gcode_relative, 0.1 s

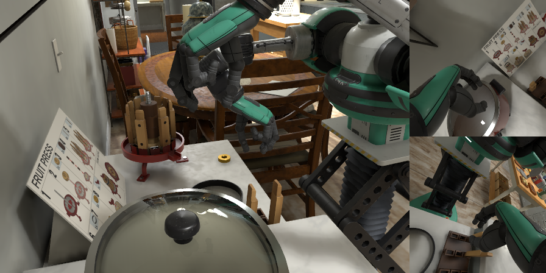R 373 77 217, 2 2 -100, -98 22 -1, 24, tips 15 27 125, 23 67 126, 6 66 126, -10 40 66, -21 39 60. L 537 312 429, -1 -1 -100, -96 27 0, 33, tips 15 -22 124, 23 -71 126, 6 -71 125, -10 -40 66, -22 -39 59. Base. Camera 649 781 591, -20 -89 -42, -97 23 -3

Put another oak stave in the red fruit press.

T1 G91 G1 X-5.7 Y22.8 Z-3.9 A-0.6 B0.1 C3.2 S24.3
T2 G91 G1 X0.0 Y0.0 Z0.0 A0.0 B0.0 C0.0 S33.7
